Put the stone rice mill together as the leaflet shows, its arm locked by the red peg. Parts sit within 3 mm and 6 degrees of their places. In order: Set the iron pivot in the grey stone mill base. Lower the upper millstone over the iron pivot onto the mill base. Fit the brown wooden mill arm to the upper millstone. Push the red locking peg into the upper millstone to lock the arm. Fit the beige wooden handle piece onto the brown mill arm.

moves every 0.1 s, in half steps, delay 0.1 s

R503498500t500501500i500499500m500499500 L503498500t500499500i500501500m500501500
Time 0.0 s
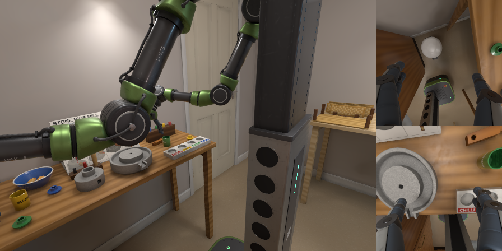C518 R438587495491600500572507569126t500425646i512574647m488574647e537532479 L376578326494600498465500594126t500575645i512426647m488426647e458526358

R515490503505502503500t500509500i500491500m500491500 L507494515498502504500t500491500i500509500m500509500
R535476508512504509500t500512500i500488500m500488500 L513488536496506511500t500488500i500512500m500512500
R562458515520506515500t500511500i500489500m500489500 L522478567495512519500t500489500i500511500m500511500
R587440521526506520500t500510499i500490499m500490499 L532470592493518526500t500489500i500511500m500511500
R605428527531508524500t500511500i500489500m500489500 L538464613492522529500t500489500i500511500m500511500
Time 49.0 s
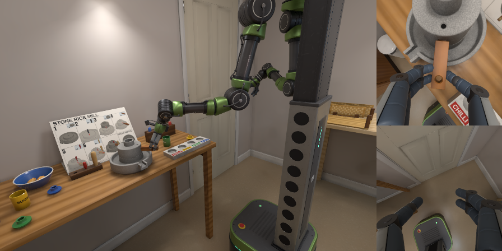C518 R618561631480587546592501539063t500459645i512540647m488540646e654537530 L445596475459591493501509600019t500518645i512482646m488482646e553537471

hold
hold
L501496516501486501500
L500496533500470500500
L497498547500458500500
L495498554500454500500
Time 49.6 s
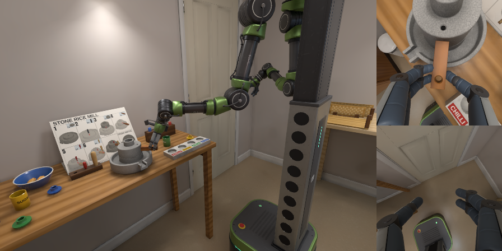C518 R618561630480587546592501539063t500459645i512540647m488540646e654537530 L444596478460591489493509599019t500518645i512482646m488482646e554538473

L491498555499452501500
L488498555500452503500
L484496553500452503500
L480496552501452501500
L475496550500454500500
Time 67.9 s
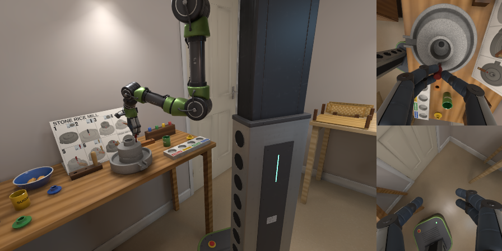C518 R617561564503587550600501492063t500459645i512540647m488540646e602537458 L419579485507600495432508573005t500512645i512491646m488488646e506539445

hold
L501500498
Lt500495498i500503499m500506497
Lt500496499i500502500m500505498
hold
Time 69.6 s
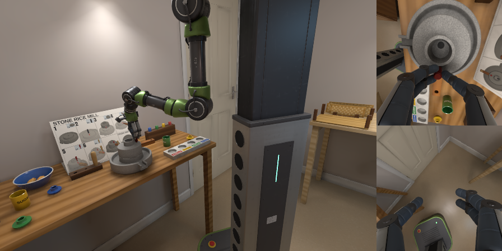C518 R617561564503587550600501492063t500459645i512540647m488540646e602537458 L419585485507600495432508573006t500512645i512491646m488488646e507539445

Lt500493497i500504498m500507497
hold
Lt500493497i500505498m500508497
hold
Lt500497499i500503500m500504499
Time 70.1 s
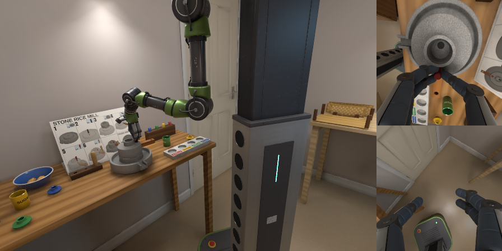C518 R617561564503587550600501492063t500459645i512540647m488540646e602537458 L419586485507600495432508573005t500512645i512490646m488488646e507539445

Lt500501500i500500501m500501500
Lt500502500i500498500m500499500
Lt500503500i500497500m500497500
Lt500503500i500495500m500496500
Lt500508500i500489500m500491500
Lt500515500i500479500m500484500
Li500478499m500487500
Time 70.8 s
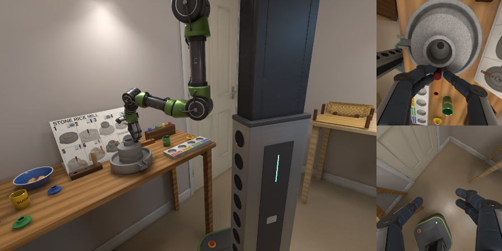C518 R617561564503587550600501492063t500459645i512540647m488540646e602537458 L419586485507600495432508573019t500519645i512484646m488482646e507539445

Lm500492500
Li500497500
Li500503501
hold
L503488499
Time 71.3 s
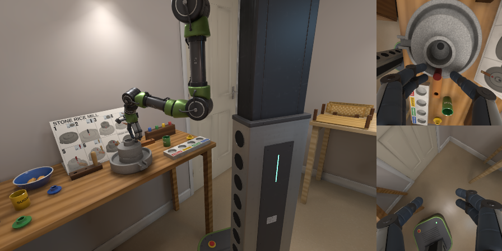C518 R617561564503587550600501492063t500459645i512540647m488540646e602537458 L419586484507600495432508573043t500530645i512469646m488471647e507539445

L503468499
L486452493497504503500i500501500
L459444483488512511500
L425452471481520517500
L396468465479524522500
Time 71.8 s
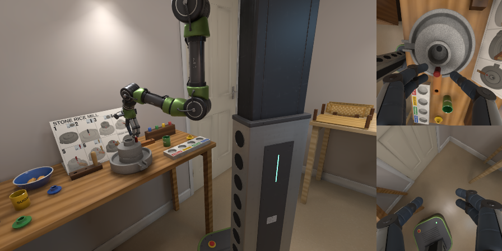C518 R617561564503587550600501492063t500459645i512540647m488540646e602537458 L416579483504600492434509575042t500530645i512471647m488471647e505539445

L378488461479524522500
L367506461484524522500
L367518463486524521500
L366526465489522519500
L368530466491522518500
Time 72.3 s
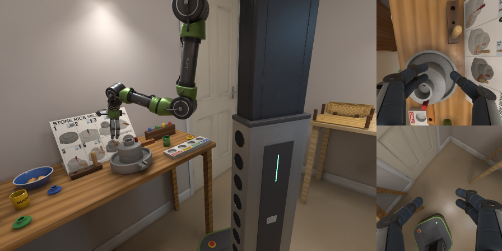C518 R617561564503587550600501492063t500459645i512540647m488540646e602537458 L388579475486597480447510584042t500530645i512471647m488471647e487538450

L370534466494520517500
L385540470495520515500
L413546475495516513500
L447542483497512509500
L476528491500508506500
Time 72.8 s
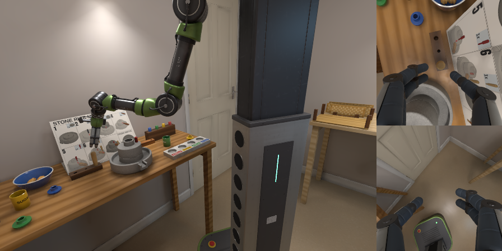C518 R617561564503587550600501492063t500459645i512540647m488540646e602537458 L367586470476595479456509590042t500530645i512471647m488471647e474535451

hold
L501502498
hold
hold
hold
hold
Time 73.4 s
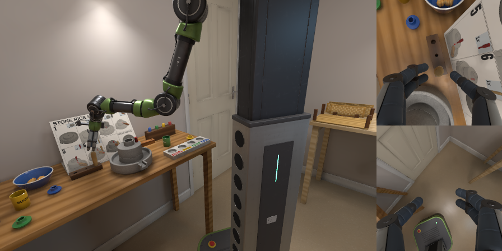C518 R617561564503587550600501492063t500459645i512540647m488540646e602537458 L365589470474594479459508591042t500530645i512471647m488471647e472534451

L503506499t500499500i500501500m500501500
L504518499500498500500t500496499i500504499m500504499
L504532499t500499500i500501500m500501500
L504542499t500497500i500503500m500503500
L503550499
L503552499
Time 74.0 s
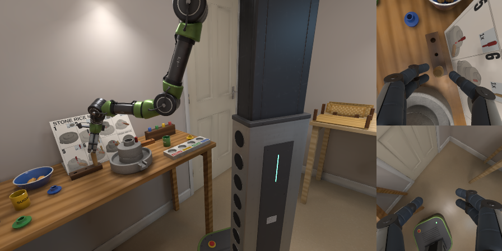C518 R617561564503587550600501492063t500459645i512540647m488540646e602537458 L365595470474594479458508590037t500527645i512473646m488474646e472534451

L503546499
L503536499t500498500i500502500m500502500
L503522497t500500501i500501500m500500501
Lm500499500
Lm500499500
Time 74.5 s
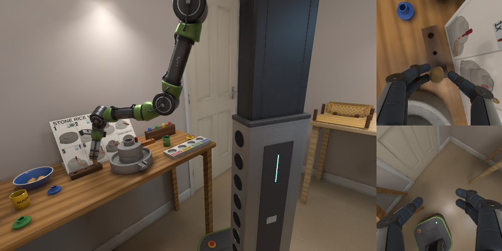C518 R617561564503587550600501492063t500459645i512540647m488540646e602537458 L365603470474594479458508590033t500525645i512476646m488475647e471534451

L503500499
hold
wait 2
Lt500494499i500504500m500505500
hold
Lt500494500i500504500m500505500
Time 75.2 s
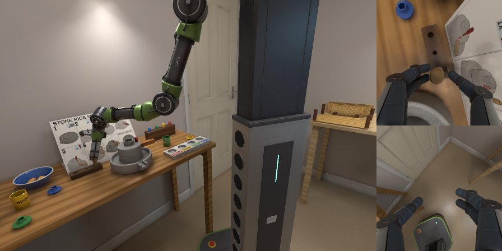C518 R617561564503587550600501492063t500459645i512540647m488540646e602537458 L365603470474594479458508590032t500525646i512476646m488475647e471533451

Lt500495500i500504500m500505500
Lt500496500i500504500m500505500
Lt500495500i500504500m500505500
Lt500500501i500505500m500502500
Lt500497499i500502499m500502499
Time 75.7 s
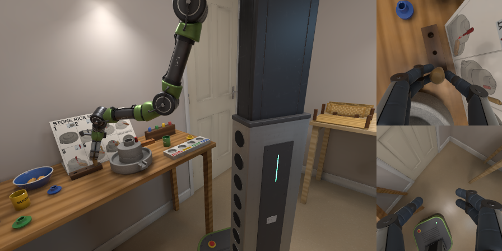C518 R617561564503587550600501492063t500459645i512540647m488540646e602537458 L365603470474594479458508590019t500518646i512482647m488482647e471533451

L503498499t500492496i500505498m500507497
Lt500486494i500508497m500510496
Lt500490496i500507498m500508498
Lm500509497
Lt500490496i500508497
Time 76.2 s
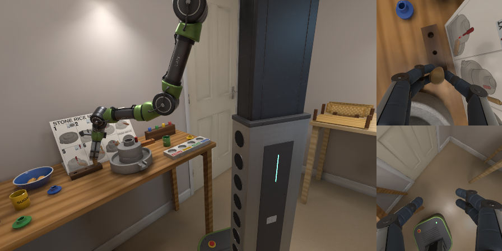C518 R617561564503587550600501492063t500459645i512540647m488540646e602537458 L365603470474594479458508590016t500516645i512483646m488483647e471533451

hold
Lm500510497
hold
L503494499t500489496
L503488499
L503478499i500509497
L503470499m500511496
L503464499t500488495
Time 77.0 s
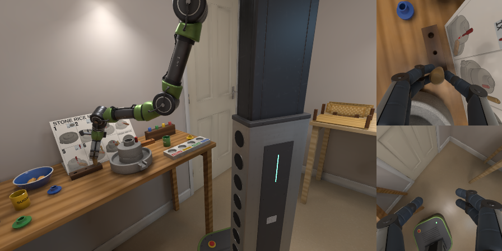C518 R617561564503587550600501492063t500459645i512540647m488540646e602537458 L365601470474594479458508590016t500516645i512483646m488483646e472534451

L503466499
L503470499
Li500510497m500512496
Lt500487495
hold
